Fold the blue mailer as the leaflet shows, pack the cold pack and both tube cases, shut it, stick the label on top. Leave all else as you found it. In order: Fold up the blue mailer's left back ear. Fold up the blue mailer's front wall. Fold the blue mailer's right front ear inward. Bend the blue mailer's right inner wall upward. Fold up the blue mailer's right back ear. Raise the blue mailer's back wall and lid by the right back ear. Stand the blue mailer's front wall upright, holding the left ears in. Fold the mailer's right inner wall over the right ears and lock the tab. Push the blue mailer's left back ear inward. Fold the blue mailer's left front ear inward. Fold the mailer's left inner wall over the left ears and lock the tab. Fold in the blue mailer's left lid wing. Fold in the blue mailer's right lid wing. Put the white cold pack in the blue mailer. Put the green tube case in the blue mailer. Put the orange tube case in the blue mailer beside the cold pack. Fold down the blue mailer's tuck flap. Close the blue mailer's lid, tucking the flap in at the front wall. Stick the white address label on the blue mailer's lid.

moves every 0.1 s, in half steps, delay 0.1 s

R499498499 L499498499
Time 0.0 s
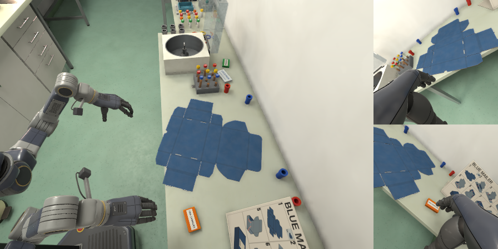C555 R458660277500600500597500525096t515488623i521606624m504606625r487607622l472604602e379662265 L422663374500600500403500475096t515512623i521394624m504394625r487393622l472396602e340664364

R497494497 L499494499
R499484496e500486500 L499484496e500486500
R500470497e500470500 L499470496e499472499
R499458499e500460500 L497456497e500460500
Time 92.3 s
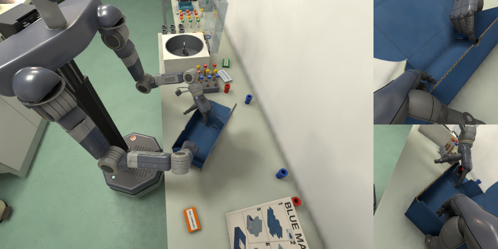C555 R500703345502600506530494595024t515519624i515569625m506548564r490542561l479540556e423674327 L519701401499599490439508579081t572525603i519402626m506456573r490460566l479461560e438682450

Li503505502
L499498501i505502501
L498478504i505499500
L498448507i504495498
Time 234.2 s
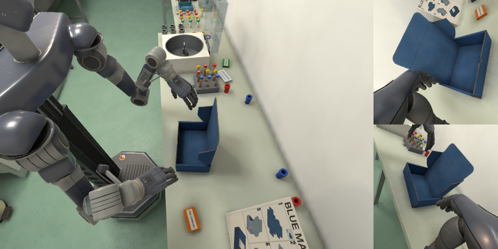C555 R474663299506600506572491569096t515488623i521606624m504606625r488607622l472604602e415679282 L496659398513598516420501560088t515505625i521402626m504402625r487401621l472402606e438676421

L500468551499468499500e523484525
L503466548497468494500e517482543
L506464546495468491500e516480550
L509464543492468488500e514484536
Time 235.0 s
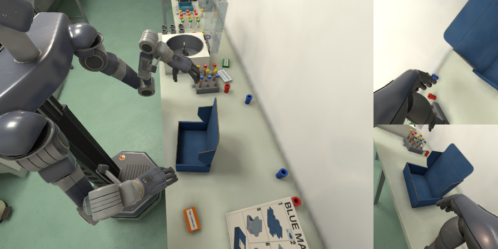C555 R474663299506600506572491569096t515488623i521606624m504606625r488607622l472604602e416679282 L500644418519597514402517513088t515505625i521402626m504402625r487401621l472402606e445669432

L512464538492470485500
L512464538492470485500
L514462536492470485500
L512462535492470485500
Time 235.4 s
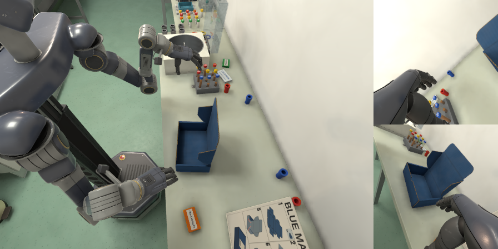C555 R474663299506600506572491569096t515488623i521606624m504606625r488607622l472604602e416679282 L503635426526595514405528489088t515505625i521402626m504402625r487401621l472402606e449666434

L511464536492468485500
L511464536491468484500
L511466533492472485500
L507478520496482493500
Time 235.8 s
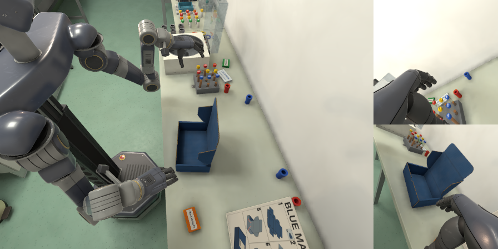C555 R474663299506600506572491569096t515488623i521606624m504606625r488607622l472604602e416679282 L506628433533593514412536468088t515505625i521402626m504402625r487401621l472402606e452664434

hold
hold
hold
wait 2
R497498500 L496498501
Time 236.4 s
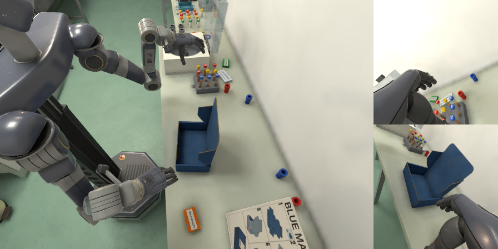C555 R474663299506600506572491569096t515488623i521606624m504606625r488607622l472604602e416679282 L507627434534593515415537463088t515505625i521402626m504402625r487401621l472402606e453662435

R494498500 L493498501
R494498500 L494498503
L496498501
hold
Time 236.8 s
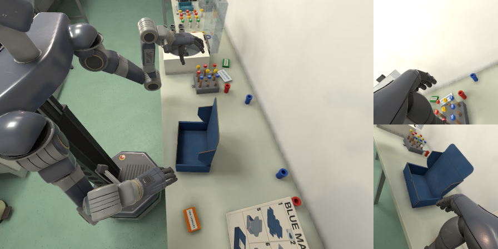C555 R473662299506600506572491569096t515488623i521606624m504606625r488607622l472604602e416679282 L506626435534593515415537463088t515505625i521402626m504402625r487401621l472402606e453662435

hold
R497498500 L497498500
R497488500e497488497 L497488500e497490503
R499472501e496470498 L497472500e496474504
R499458501e499458499 L499456501e499460501
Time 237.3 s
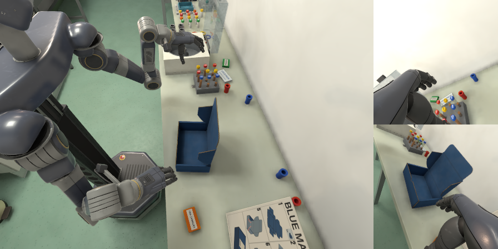C555 R473659299506600506572491569096t515488623i521606624m504606625r488607622l472604602e415676281 L507623435534593515415537463088t515505625i521402626m504402625r487401621l472402606e453659435

R496450501e504454496 L499450501e503454500
R497448500e509454492 L497448500e506452500
R499452501e506456495 L497452500e503456500
R497462500e497460503 L497462500e494464500
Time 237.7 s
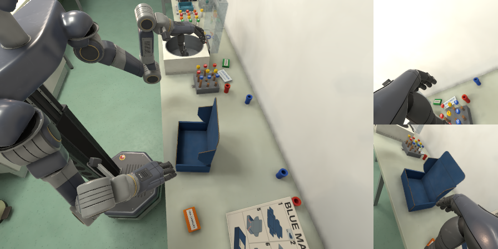C555 R473648299506600506572491569096t515488623i521606624m504606625r488607622l472604602e416665280 L506612435534593515415537463088t515505625i521402626m504402625r487401621l472402606e455648436

R497478500e491472511 L497478500e487480498
hold
hold
hold
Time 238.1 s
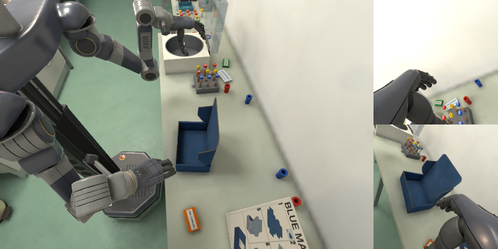C555 R473646299506600506572491569096t515488623i521606624m504606625r488607622l472604602e415662282 L506610435534593515415537463088t515505625i521402626m504402625r487401621l472402606e453645435

hold
hold
B500501498
B498505490
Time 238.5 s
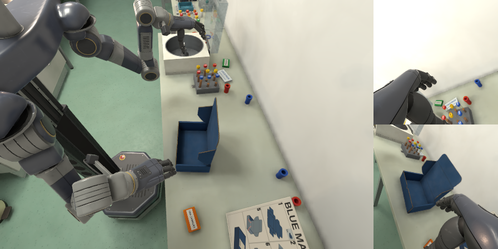C555 R473646299506600506572491569096t515488623i521606624m504606625r488607622l472604602e415662282 L507610434534593515415537463088t515505625i521402626m504402625r487401621l472402606e453645435

B497511479
R497498503 B495518469
L497500505499500499500 B494523459
L498500507 B493528450
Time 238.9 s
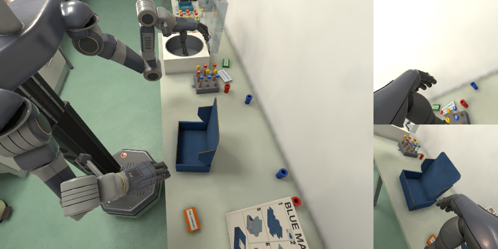C555 R465646298507600506578491562096t515488623i521606624m504606625r488607622l472604602e406662286 L511610430536593512412537471088t515505625i521402626m504402625r487401621l472402606e458645436

B492533442
B491536436
B491539430
B491541426
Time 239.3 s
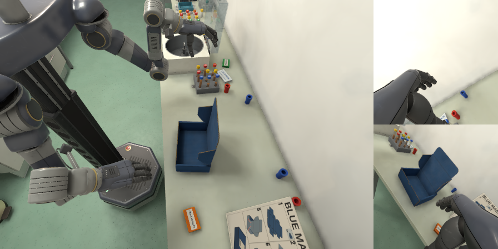C555 R449646299508600504589491545096t515488623i521606624m504606625r488607622l472604602e388662299 L519610420537593505408538489088t515505625i521402626m504402625r487401621l472402606e468645436

B491543424
B490543423
B490543423
B491542425
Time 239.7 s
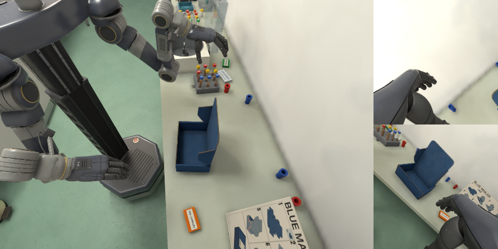C555 R432646304508600502596491526096t515488623i521606624m504606625r488607622l472604602e375662313 L526610407537593497408537508088t515505625i521402626m504402625r487401621l472402606e478645434

B491540428
B491537433
B492533440
B493529448
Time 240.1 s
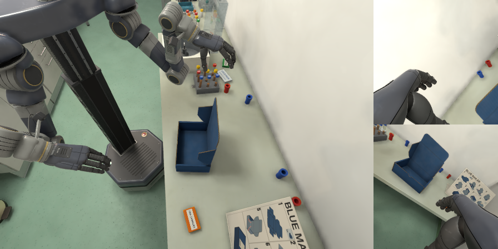C555 R415646313509600500600491502096t515488623i521606624m504606625r488607622l472604602e360662339 L530610391535593488412537529088t515505625i521402626m504402625r487401621l472402606e491645428

B494524456
B495519465
B496514476
B498508486
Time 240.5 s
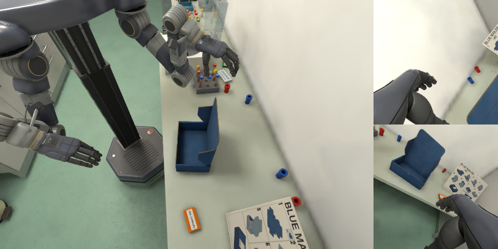C555 R408646319509600499599491492096t515488623i521606624m504606625r488607622l472604602e356662349 L531610384534593484416537538088t515505625i521402626m504402625r487401621l472402606e495645424

hold
hold
hold
hold
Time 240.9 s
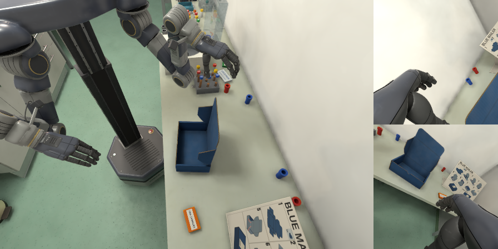C555 R407646319509600499599491491096t515488623i521606624m504606625r488607622l472604602e355662351 L531610382534593484416537540088t515505625i521402626m504402625r487401621l472402606e496645424

hold
hold
hold
hold
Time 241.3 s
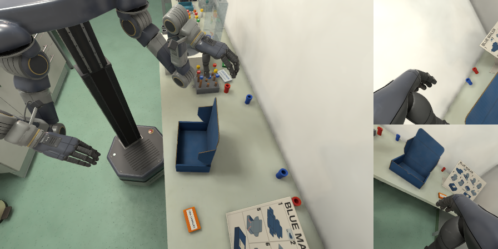C555 R407646319509600499599491491096t515488623i521606624m504606625r488607622l472604602e355662351 L531610383534593484416538540088t515505625i521402626m504402625r487401621l472402606e496645424

hold
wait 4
L515514538503490506500t500502500i500498500m500498501r500498500l500497499
L531532574505480509500t500508499i500493499m500492501r500494500l500493496
L539538589505476512500i500493498
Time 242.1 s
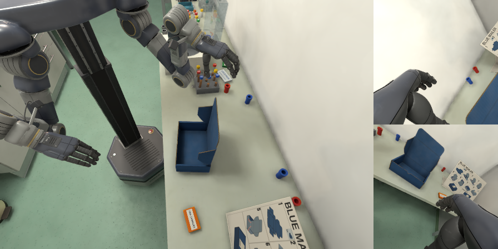C555 R407646319509600499599491491096t515488623i521606624m504606625r488607622l472604602e355662351 L533612388532594487413535536091t515506625i521400626m504400625r487400621l472401605e495647427

L540536587506476513500r500495500
L539536586508476512500m500499499r500497500
L538538584506474510500i500499500
L538536584506474510500
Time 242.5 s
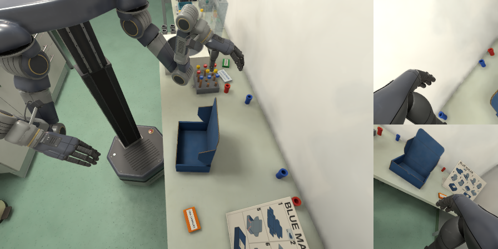C555 R407646319509600499599491491096t515488623i521606624m504606625r488607622l472604602e355662351 L542621408525597496405525520096t515512623i521394624m504394625r487393621l472395602e493651435

L538536584508476512500
L538536584508476512500
L538538584506476510500
L538538584506476510500
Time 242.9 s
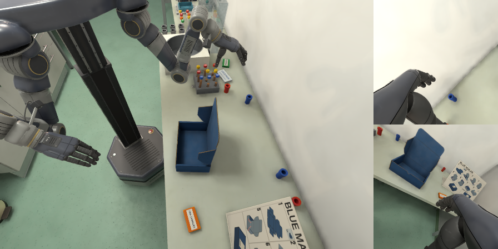C555 R407646319509600499599491491096t515488623i521606624m504606625r488607622l472604602e355662351 L550629426516599505401515503096t515512623i521394624m504394625r487393621l472395602e491653442

L538536587505476512500
L538536584506476510500
L538536584506476510500
L538538584506476510500
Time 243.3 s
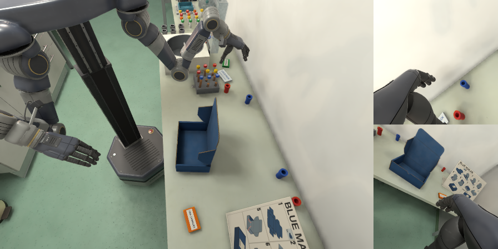C555 R407646319509600499599491491096t515488623i521606624m504606625r488607622l472604602e355662351 L559638445505599512401507485096t515512623i521394624m504394625r487393621l472395602e491654446

L539538586506476510500
L538538584506476510500
L535538584506478510500
L525544582507482507500
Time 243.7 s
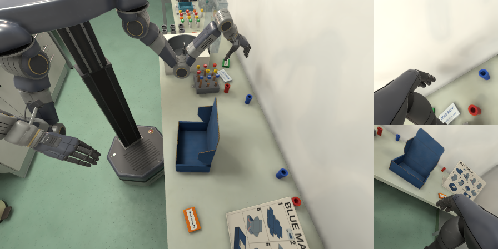C555 R407646319509600499599491491096t515488623i521606624m504606625r488607622l472604602e355662351 L567647464493599516405499468096t515512623i521394624m504394625r487393621l472395602e494652451

L514552579504488504500
L501560574501494501500
L493566570
L491568562501500499500
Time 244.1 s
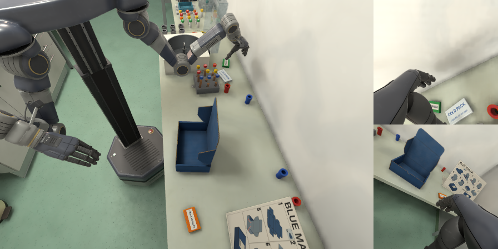C555 R407646319509600499599491491096t515488623i521606624m504606625r488607622l472604602e355662351 L570660482488598517408496460096t515512623i521394624m504394625r487393621l472395602e489654455

L491570551
L494576535
L496580522
L497580511
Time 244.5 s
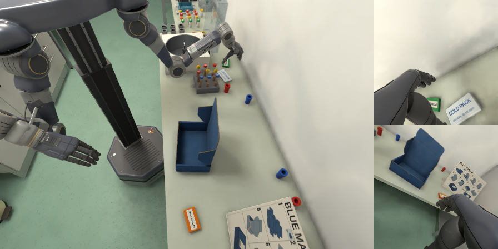C555 R407646319509600499599491491096t515488623i521606624m504606625r488607622l472604602e355662351 L568676492488598518408496460096t515512623i521394624m504394625r487393621l472395602e482659455

L496580504
L497582500
L497576500
L497546500e487506504
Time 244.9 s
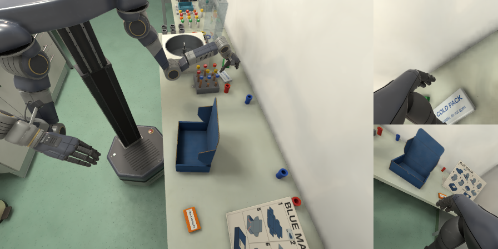C555 R407646319509600499599491491096t515488623i521606624m504606625r488607622l472604602e355662351 L568695492488598518408496460096t515512623i521394624m504394625r487393621l472395602e477661454

hold
hold
hold
hold
